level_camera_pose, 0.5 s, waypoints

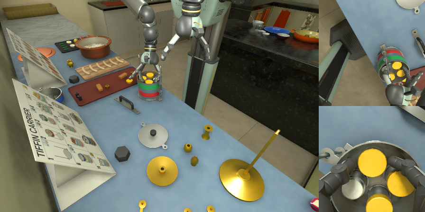R -45 480 746, -4 93 -37, -100 0 9, 45, tips 0 -32 145, 23 100 132, 0 31 147, -23 101 131. L 104 275 595, 0 100 1, -98 0 -18, 126, tips 0 86 139, 23 -84 140, 0 -84 140, -23 -84 140. Base. Camera 1456, 1 67 75, 100 -2 0
R489620437496593463400500509045t500500500i500500500m500500500r500500500 L526569399500600501402500482126t500500500i500500500m500500500r500500500 B500500500

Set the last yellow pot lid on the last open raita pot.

R489616436497593463400500510045i500504497r500501499 L526569399500600500402500482126t500500499i500499500
